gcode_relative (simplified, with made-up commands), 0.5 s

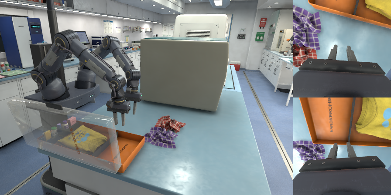R 578 -218 116, 0 3 -100, -99 -13 -1, 30. L 571 -72 117, 0 -16 -99, -99 -13 2, 30. Base. Camera 1030 -972 579, -35 87 -34, 93 38 2

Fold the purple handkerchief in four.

T1 G91 G1 X0.0 Y-0.1 Z0.0
T2 G91 G1 X0.0 Y-0.1 Z0.0
M100 (base) 18.9 11.0 0.0
